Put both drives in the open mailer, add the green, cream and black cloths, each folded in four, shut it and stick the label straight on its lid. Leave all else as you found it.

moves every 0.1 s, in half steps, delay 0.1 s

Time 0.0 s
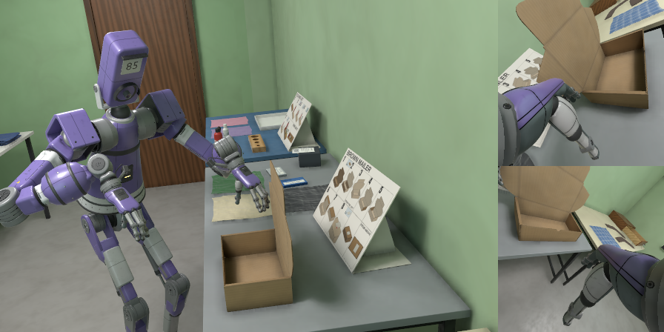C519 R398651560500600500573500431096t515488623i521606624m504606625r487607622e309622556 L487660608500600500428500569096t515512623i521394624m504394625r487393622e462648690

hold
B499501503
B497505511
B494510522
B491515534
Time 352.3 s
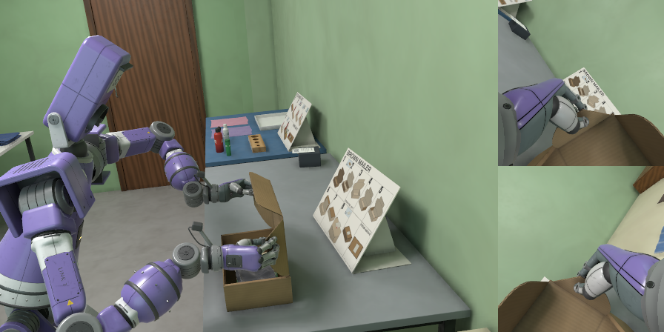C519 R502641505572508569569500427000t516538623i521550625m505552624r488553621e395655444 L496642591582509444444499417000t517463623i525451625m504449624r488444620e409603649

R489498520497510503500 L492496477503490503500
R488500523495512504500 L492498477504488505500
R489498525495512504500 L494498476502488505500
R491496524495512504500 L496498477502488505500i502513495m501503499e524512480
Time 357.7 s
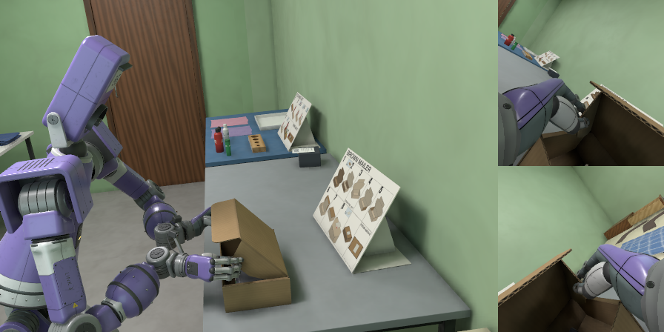C519 R478660513594519528532473409000t517537624i522554627m504549623r488553620e383667462 L473661579597519488483526405000t518464624i523446626m505452622r488444620e395652627

R501512508 L501510493
L501506493
hold
hold
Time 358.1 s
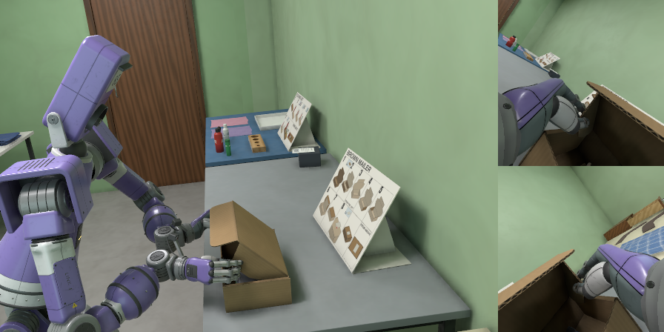C519 R478661513594519527532473409000t517537624i522554627m504549623r488553620e383667463 L473662579597519489484527405000t518465624i523446626m505452622r488444620e395653627

R502506505t498509497i498487495 L502504495
R502504504t499502499i500497499 L503504497
R501504502t500499500i500501500m500501500r500501500 L502502499t495487496
R501502502t500499500i501501500m500502500r500502500 L502502499
R500502500t500498500i500502500m500503500r500503500 L502504499
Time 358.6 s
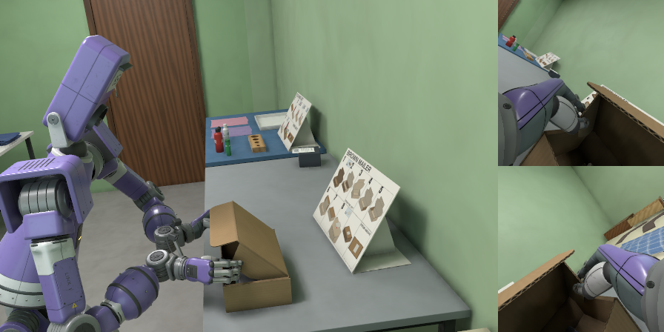C519 R478661513594519528532473409002t517536624i522556627m504549623r488553620e383667462 L473662579597519489484527405000t517464624i523447626m505452622r488444620e394652628

R501500497t500497500i500501499m500503500r500503500 L502504499
R500498496t499493500i500510500m500509501r500507501 L502504499
R500498496t499492500i499510498m500512501r500509501 L502504499
Rt499495500i499510497m500509501r500508501 L502504499t497488496i497517493
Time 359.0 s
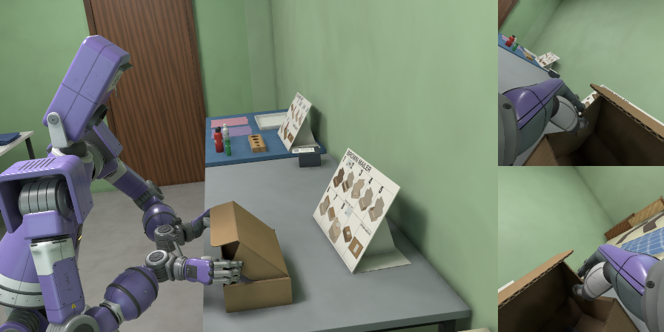C519 R477661512594520528533473410013t517531624i522563627m504556624r488559621e383667461 L473662580597519488483527405000t516464624i523447626m505452622r488444620e394652629

Ri499503498m500508501r500505500 Li497518492
Rt499500500i500499500m500504501 Lt497488495i496516493
Ri500496501m500503501
Rm500501500 Lt499485495i498518492m500502500
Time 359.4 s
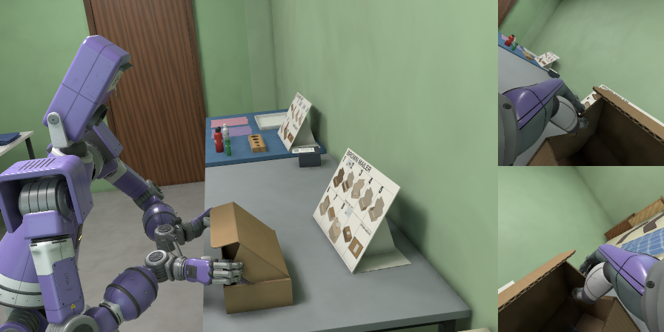C519 R477661512594520528533473410024t516528624i521569625m504565625r488565621e383667461 L473661580597520488483527405000t515464624i521449625m505452622r488444620e394652629

R498500501i500496500m500499500 Li493513494
R490500498i500496499m500499500
R480498496499498503500i500495499 Li496516493
R468496492497496503500 Li499518492
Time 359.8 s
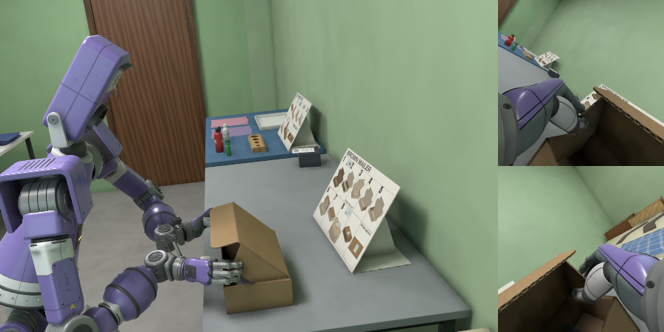C519 R477661512594520528533473410024t515528624i521568626m504565625r488565621e382667460 L473661580597520488482527405000t515464624i521449625m504453623r488444620e394652629

R463494490495496504500
R471492485494494507500
R486490480493492510500i500497500
R498488472490490511500i500501500
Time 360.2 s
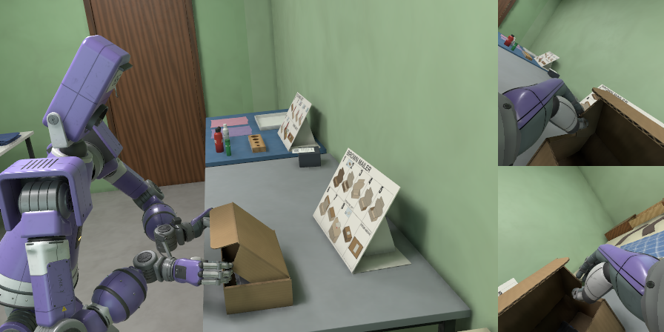C519 R470660509592525531538471412022t515528624i521563625m504565625r488565621e377664453 L473661580597520487482527405000t515465624i519450625m504453623r488444620e394652629

R505486467491490513500i500502500e510470445
R509486461491488513500
R511484456489488514500
R512484455490490511500
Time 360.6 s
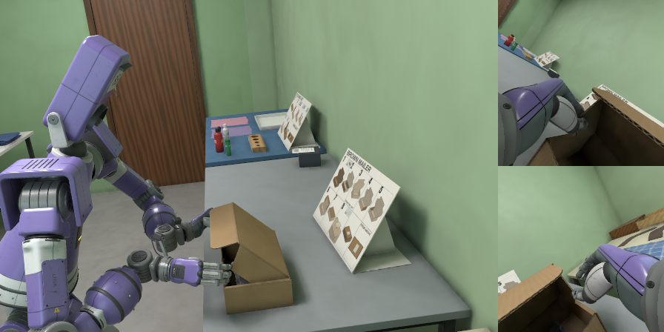C519 R470658504587534535546470417022t515528624i521565625m504565625r488565621e379659445 L473661580597520487482527405000t515465624i519450625m504453623r488444620e394652629

R511486457492492510500
R511488466494494507500
R508492474496496506500
hold
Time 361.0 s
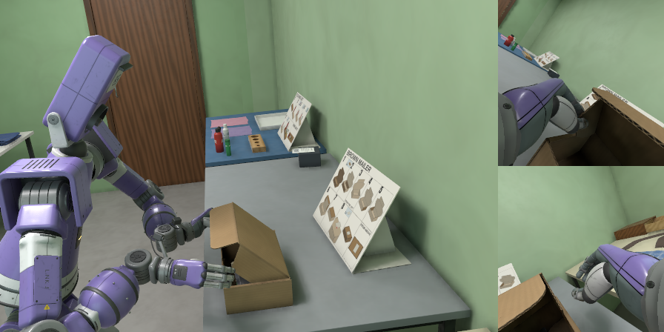C519 R472655495582543539553468422023t515528624i521565625m504565625r488565621e380650434 L473661580597520487482527405000t514465624i519450625m504453623r488444620e394652629

hold
hold
R502500499498500501500i500501500
R505496498497496503500t500505500i500496500m500495500r499496500
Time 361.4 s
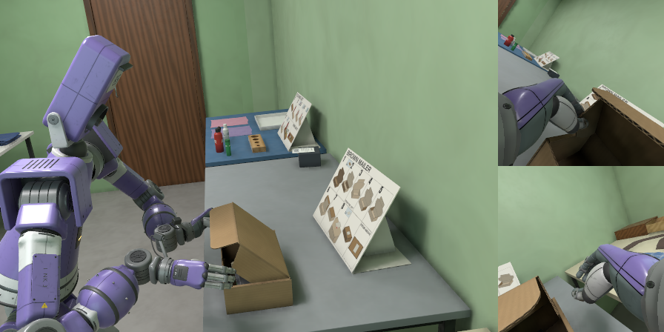C519 R473655494581544539555469422023t515528624i521565625m504565625r488565621e380649432 L473661580597520487482527405000t515465624i519450625m504453623r488444620e394652629

R512492497496494506500
R520488495493492510500t500505500m500495500
R528484494489488514500t500504500i500496500m500495500r500496500e537466475
R532482492486486517500t500504500i500496500m500495500r500496500e543454469
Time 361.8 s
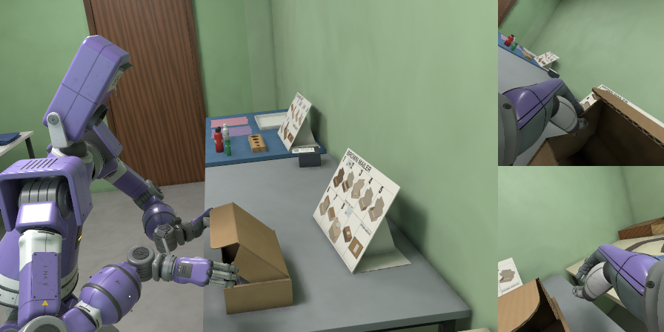C519 R475653493577550541560469426013t515533624i521561625m504560625r487561621e383646430 L473661580597520488482527405000t515465624i519450625m504453623r488444620e394652629

R536480492484484518500t500504500i500496500m500495500r500496500
R535478495485482520500t500504500i500496500m500495500r500496500
R533480496485482520500t500504500i500496500m500495500r500496500
R530478498485482520500t500504500i500496500m500496500r500496500 Lt499483494i500516493
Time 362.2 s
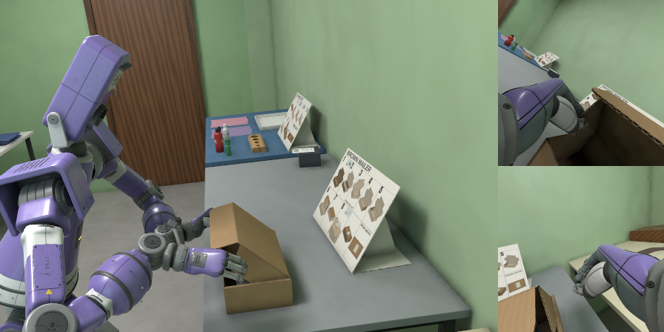C519 R482650492564564543572470437003t515537624i521556625m504554626r487557621e392637424 L473661580597520488482527405000t514465624i519450625m504453623r488444620e394652629

R530480499485482520500t500504500i500495500m500497500r500495500
R529480500485482520500t500502500i500498500m500499500
R527482501485482520500t500506498i500497499m500498499 Li497513494
R522482501485484520500t501513495i499493497m500496498
